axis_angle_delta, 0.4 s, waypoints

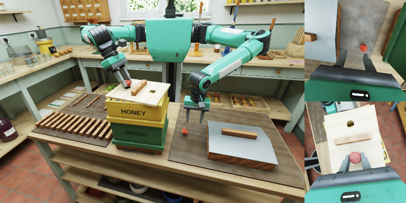R 722 -67 315, 5 45 -89, 100 -10 1, 34. L 657 238 112, 0 0 -100, 0 -100 0, 52. Camera 1273 218 587, -81 -25 -52, -28 96 -4

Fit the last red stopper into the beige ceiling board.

right position: 0.1 0.0 -0.7; rotation: -0.98 0.19 0.02 0.3; gripper: 2.5
left position: 0.0 0.0 0.0; rotation: 0.09 -0.10 0.99 0.5
